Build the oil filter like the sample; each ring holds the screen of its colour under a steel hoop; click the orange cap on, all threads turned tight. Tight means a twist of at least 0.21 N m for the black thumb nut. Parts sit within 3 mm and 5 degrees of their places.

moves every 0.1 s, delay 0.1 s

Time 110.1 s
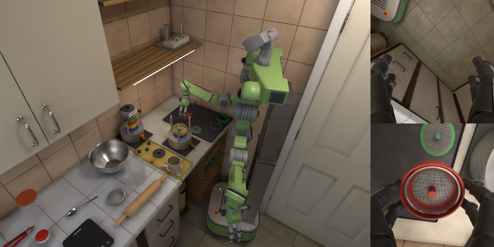C539 R499770614501600500460500408091t519446647i518553647m482553647r482446647e570725591 L548758380500600500521500402126t518574647i518426647m482426647r482574647e567721450

B500501499
B500505494
B500514486
B499524476
B499534467
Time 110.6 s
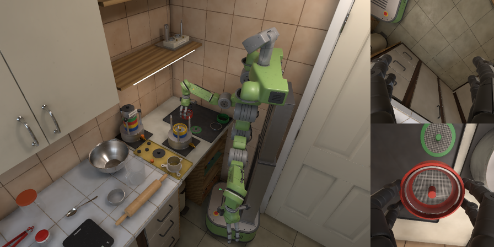C539 R501770614500600499458499409091t519446647i518553647m482553647r482446647e571725588 L543757379500600500518500402126t518574647i518426647m482426647r482574647e562721446

B499541458
R500497495 B500548452
B500553446
B501557442
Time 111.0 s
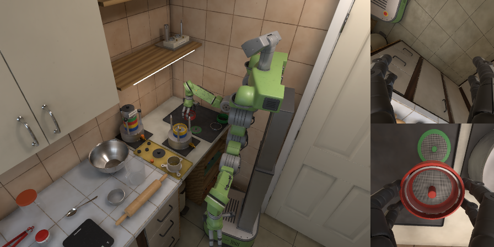C539 R506769610500600500448500414091t519446647i518553647m482553647r482446647e574725578 L524758371500600500508500400126t518574647i518426647m482426647r482574647e551721438

B501559440
B501559440
B500558441
B500555444
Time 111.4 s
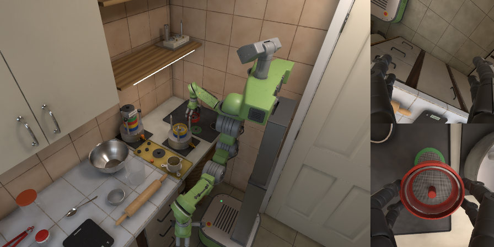C539 R515769601500600500433500426091t519446647i518553647m482553647r482446647e575725555 L486758364500600500488500401126t518574647i518426647m482426647r482574647e523721423

B500551449
B500545454
B499537462
B499529470
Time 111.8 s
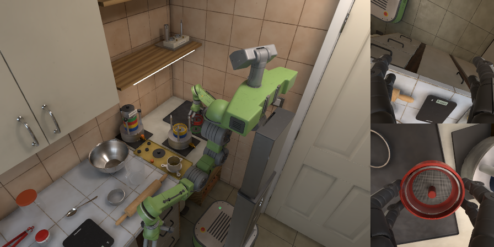C539 R521769594500600500423500437091t519446647i518553647m482553647r482446647e574725541 L457758363500600500474500404126t518574647i518426647m482426647r482574647e504721417

B500520480
B500511489
hold
hold
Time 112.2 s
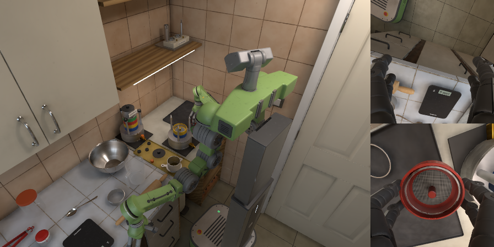C539 R522769592500600500419500441091t519446647i518553647m482553647r482446647e573725537 L447758365500600500469500405126t518574647i518426647m482426647r482574647e499721416

hold
hold
hold
R499497499
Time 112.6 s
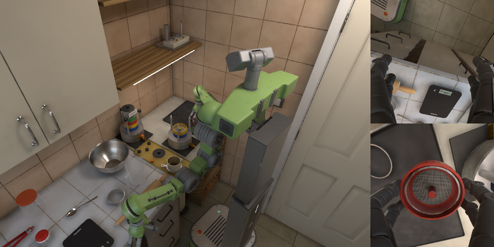C539 R523769592500600499419500441091t519446647i518553647m482553647r482446647e573725537 L448757365500600500469500405126t518574647i518426647m482426647r482574647e499721416

R498491500t499522499i501465497m501466497r501536496
R496483501i501465497m501466497r501536496
R488470503500498500500i501465497m501466497r501536496
R479460504500496500500i501465497m501466497r501536496
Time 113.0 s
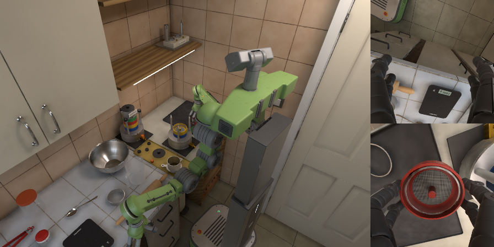C539 R521766592500600500419500441091t518446647i518553647m482553647r482446647e572723538 L447758365500600500469500405126t518574647i518426647m482426647r482574647e499721416

R471454503500495500500i501465497m501466497r501536496
R467455501500494500500i501465497m501466497r501536496
R464457494500492501500i501465497m501466497r501536496
R463460486500490501500i501465497m501466497r501536496
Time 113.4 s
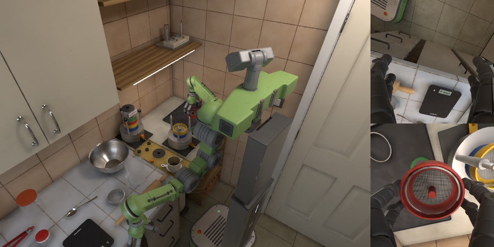C539 R510749593501600500424500435091t518446647i518553647m482553647r482446647e563710543 L447758365500600500469500405126t518574647i518426647m482426647r482574647e499721416

R466468476500489501500i501465497m501466497r501536496
R470477467500490501500i501465497m501466497r501536496
R476487458500491501500i501465497m501466497r501536496
R481493453500492500500i501465497m501466497r501536496
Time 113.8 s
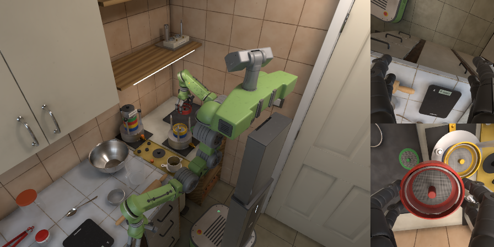C539 R493735582500600500435500424091t518446647i518553647m482553647r482446647e553698540 L447758365500600500469500405126t518574647i518426647m482426647r482574647e499721416

R488499458500494500500i501465497m501466497r501536496e500494479 Le499501500
R493501467i501465497m501466497r501536496
R497502480500499501500i501465497m501466497r501536496
R500502490i501465497m501466497r501536496
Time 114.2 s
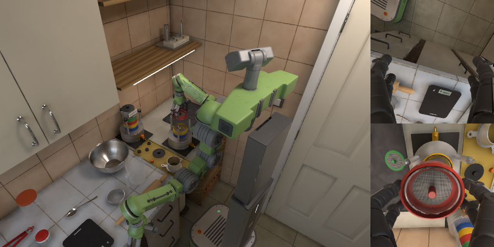C539 R488735566500600500441500420091t518446647i518553647m482553647r482446647e553698533 L447758365500600500469500405126t518574647i518426647m482426647r482574647e499722416

Ri501465497m501466497r501536496
Ri501465497m501466497r501536496
Ri501465497m501466497r501536496
Ri502465497m502466497r501536496
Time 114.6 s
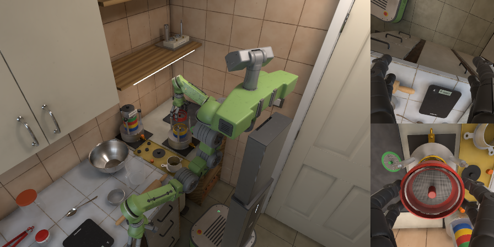C539 R488736564500600500441500419091t518446647i518553647m482553647r482446647e554698533 L447758365500600500469500405126t518574647i518426647m482426647r482574647e499722416

Ri502465497m502466497r502536496
Ri502465497m502466497r502536496
R502498500i502465497m502466497r502536496
R503498500i502465497m502466497r502536496
Ri502465497m502466497r502536496
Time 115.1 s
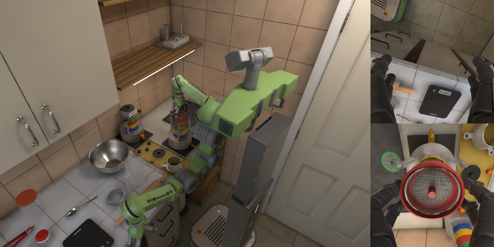C539 R488735564500600500441500419091t518446647i518553647m482553647r482446647e554698533 L447758365500600500469500405126t518574647i518426647m482426647r482574647e499722416

Ri502465497m502466497r502536496
Ri502465497m502466497r502536496
Ri502465497m502466497r502536496
R501500500500499500500i502465497m502466497r502536496
R501502500i502465497m502466497r502536496
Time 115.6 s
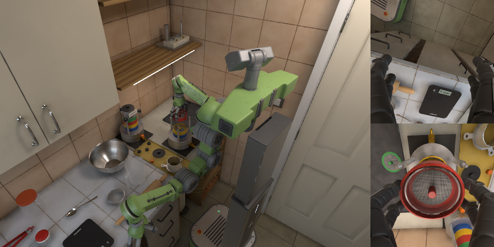C539 R488735564500600500441500419091t518446647i518553647m482553647r482446647e554698532 L447758365500600500469500405126t518574647i518426647m482426647r482574647e499722416

R501505500i502465497m502466497r502536496
R502510500i502465497m502466497r502536496
R502519500i502465497m502466497r502536496
R502530500i502465497m502466497r502536496
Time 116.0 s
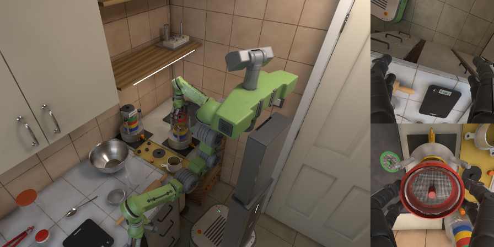C539 R488741564500600500442500419091t518446647i518553647m482553647r482446647e554702532 L447758365500600500469500405126t518574647i518426647m482426647r482574647e499722416

R502536500i502465497m502466497r502536496e503523498
R502537500i502465497m502466497r502536496e504520498
R502530500i502465497m502466497r502536496
R502521500i502465497m502466497r502536496
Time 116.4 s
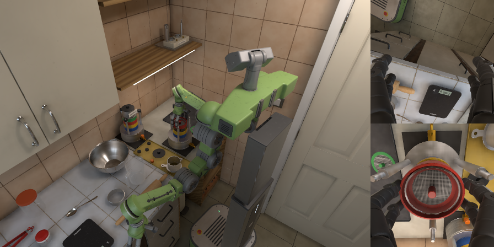C539 R488756564500600500442500419091t518446647i518553647m482553647r482446647e555711532 L447758365500600500469500405126t518574647i518426647m482426647r482574647e499722416

R501511500i502465497m502466497r502536496
R502507500i502465497m502466497r502536496
R502503499i502465497m502466497r502536496
R502503499i502465497m502466497r502536496
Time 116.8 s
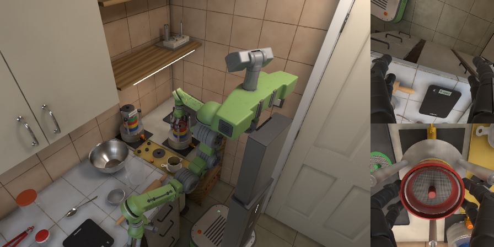C539 R488759564500600501441501419091t518446647i518553647m482553647r482446647e556713531 L448758365500600500469500405126t518574647i518426647m482426647r482574647e499722416

Ri502465497m502466497r502535497
Ri502465497m502466497r502535497
Ri502465497m502466497r502535497
R502499500t500511500i501482500m501483500r501518500
